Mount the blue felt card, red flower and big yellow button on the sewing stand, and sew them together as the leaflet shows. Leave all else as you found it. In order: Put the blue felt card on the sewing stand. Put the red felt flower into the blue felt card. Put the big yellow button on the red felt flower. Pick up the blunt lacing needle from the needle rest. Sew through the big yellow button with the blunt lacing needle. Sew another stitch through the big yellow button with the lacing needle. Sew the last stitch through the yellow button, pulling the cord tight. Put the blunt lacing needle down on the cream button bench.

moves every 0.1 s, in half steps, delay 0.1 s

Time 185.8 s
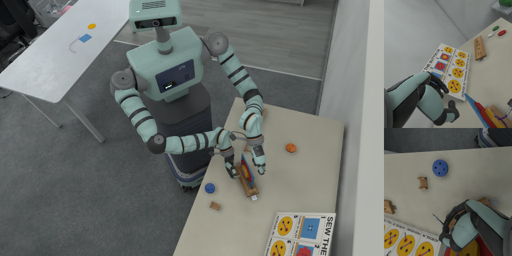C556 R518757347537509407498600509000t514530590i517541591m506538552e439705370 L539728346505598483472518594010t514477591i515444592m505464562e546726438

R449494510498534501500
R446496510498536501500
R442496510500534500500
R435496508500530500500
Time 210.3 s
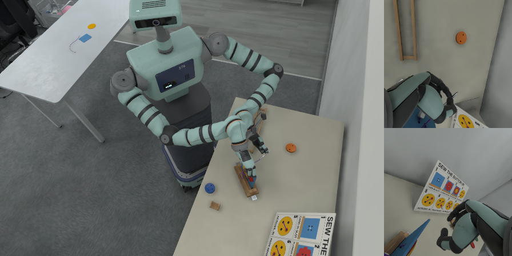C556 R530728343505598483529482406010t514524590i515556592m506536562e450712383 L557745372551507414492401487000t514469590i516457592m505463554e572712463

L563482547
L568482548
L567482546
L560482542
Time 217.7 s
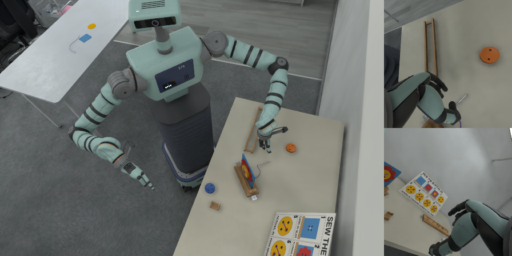C556 R430716331536587466563450441048t513498604i513581605m506536562e342717396 L559763384519577438522436427018t514480590i513435593m505464562e575700458

L488442539485500496500
L489442541485500496500t499506500i500496499
L490442538485500496500t498505500
L491456530488500496500t499503500
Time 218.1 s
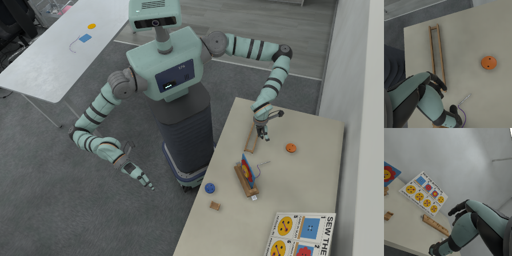C556 R430716331536587466563450441048t513498604i513581605m506536562e342717396 L556751392522568430519426435025t513487590i513434592m505464562e580692469

L497476517
L499490506498500501500
hold
hold
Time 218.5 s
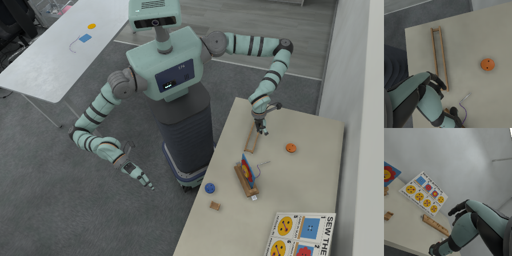C556 R430716331536587466563450441048t513498604i513581605m506536562e342717396 L555746395522564427519423438028t512488590i513433591m505464562e581689474

hold
hold
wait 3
L502498503
hold
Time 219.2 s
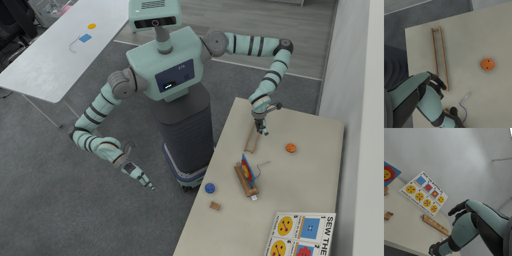C556 R430716331536587466563450441048t513498604i513581605m506536562e342717396 L556746395522564427519424438028t512488590i513433591m505464562e581689474

hold
hold
hold
hold
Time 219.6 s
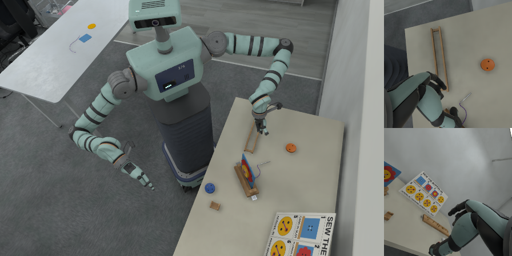C556 R430716331536587466563450441048t513498604i513581605m506536562e342717396 L556746395522564427519424438028t512488590i513433591m505464562e581689474

hold
hold
hold
hold
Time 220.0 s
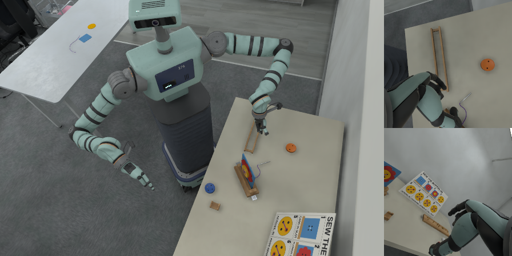C556 R430716331536587466563450441048t513498604i513581605m506536562e342717396 L556746395522564427519424438028t512488590i513433591m505464562e581689474

done
